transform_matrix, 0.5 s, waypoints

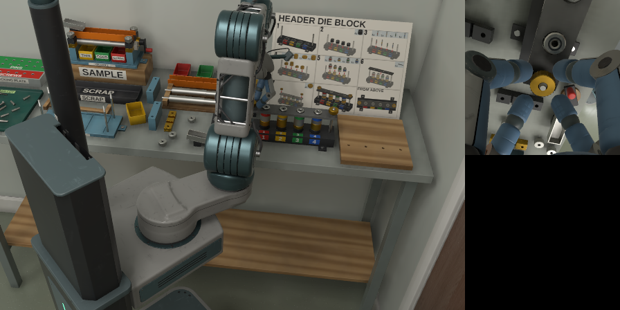R 479 172 123, -1 0 -100, -97 -25 1, 35, tips 0 -27 158, 28 0 157, 0 27 157, -27 0 157. Base. Camera -379 -703 963, 51 56 -65, 76 -65 3
matrix: 0.247 -0.969 -0.006 0.479 -0.969 -0.247 -0.003 0.172 0.001 0.006 -1.000 0.123; gripper: 0.035; thumb: 0.000 -0.027 0.158; index: 0.028 0.000 0.157; middle: 0.000 0.027 0.157; ring: -0.027 0.000 0.157
base: 0.000 0.000 0.000

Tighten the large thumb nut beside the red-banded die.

matrix: 0.237 -0.971 -0.005 0.479 -0.972 -0.237 -0.002 0.172 0.001 0.005 -1.000 0.118; gripper: 0.022; thumb: 0.000 -0.022 0.158; index: 0.021 0.000 0.157; middle: 0.000 0.020 0.157; ring: -0.018 0.000 0.157
